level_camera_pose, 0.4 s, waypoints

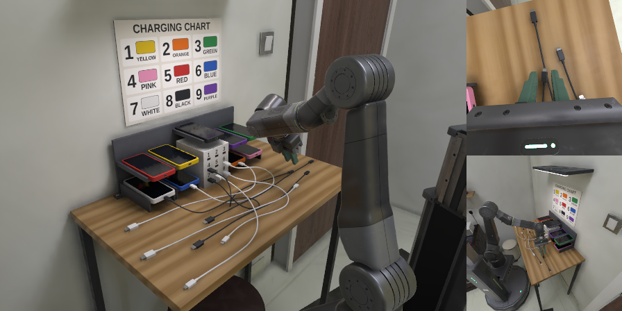R 208 478 1044, 39 86 32, 64 0 -77, 22. Camera 1384, 1 41 91, 100 -2 0
R552619511539586532564500423022

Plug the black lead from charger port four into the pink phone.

R552627512543586527553500415018
